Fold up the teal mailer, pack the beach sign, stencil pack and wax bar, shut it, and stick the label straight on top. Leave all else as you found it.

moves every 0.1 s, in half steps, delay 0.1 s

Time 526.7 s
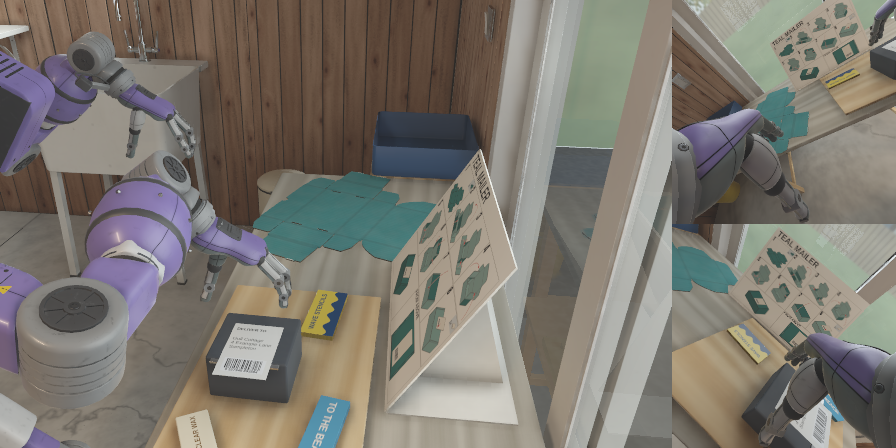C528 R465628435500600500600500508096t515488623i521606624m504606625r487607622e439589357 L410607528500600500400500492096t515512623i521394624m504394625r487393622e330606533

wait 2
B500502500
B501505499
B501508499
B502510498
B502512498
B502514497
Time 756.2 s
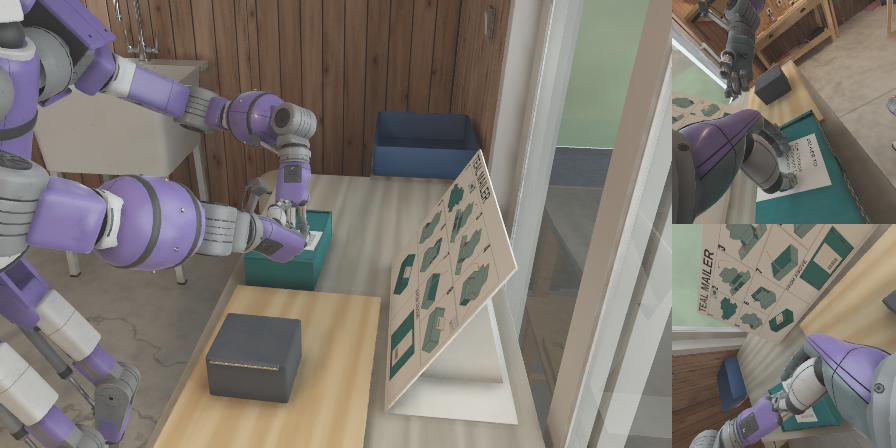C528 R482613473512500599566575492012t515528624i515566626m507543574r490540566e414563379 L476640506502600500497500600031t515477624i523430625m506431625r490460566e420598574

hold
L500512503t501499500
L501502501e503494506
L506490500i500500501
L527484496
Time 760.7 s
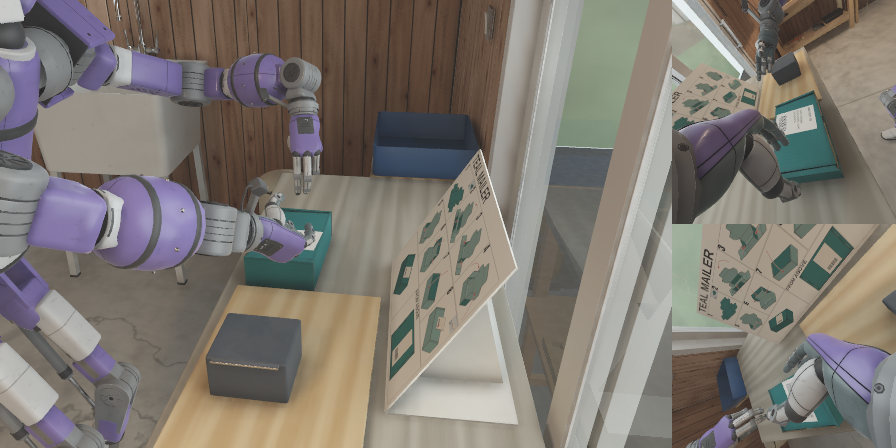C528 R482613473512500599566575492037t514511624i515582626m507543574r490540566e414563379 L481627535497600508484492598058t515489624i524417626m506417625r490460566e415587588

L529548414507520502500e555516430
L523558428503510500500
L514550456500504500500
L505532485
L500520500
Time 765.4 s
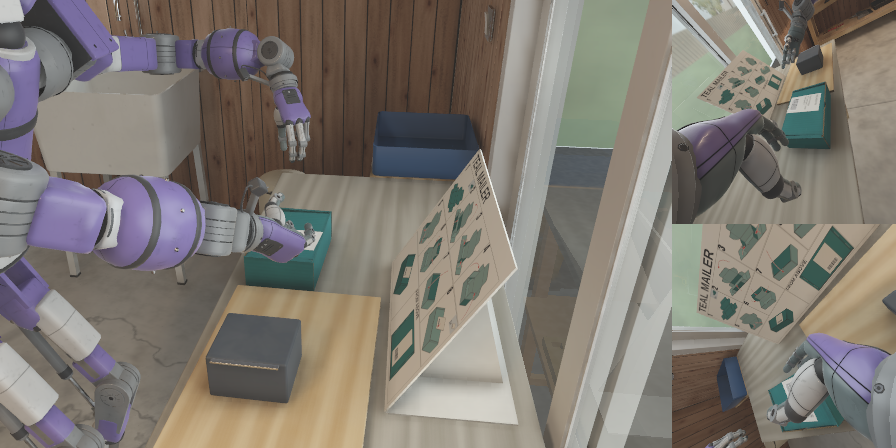C528 R482613473512500599566575492037t514511624i515582626m507543574r490540566e414563379 L473618563500600500455500589058t515489624i524417625m506417625r490460566e394573603

done
